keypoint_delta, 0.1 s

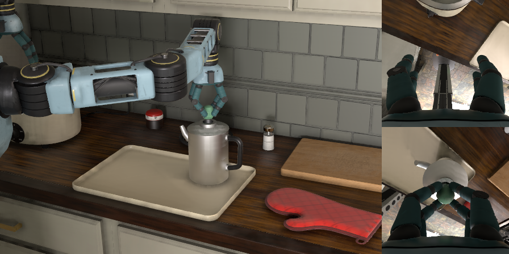R 31 563 1526, 0 100 0, 98 0 19, 11, tips 19 -13 130, 19 14 130, -19 13 130, -19 -13 130. L -532 437 1650, 0 100 0, 100 0 -4, 112, tips 19 66 131, 19 -66 131, -19 -66 131, -19 66 131. Camera 773, -1 37 93, 100 3 0

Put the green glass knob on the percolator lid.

R499501500512499503491499499t498507498i501489496m501489495r501510496 L500500500500500500500501500
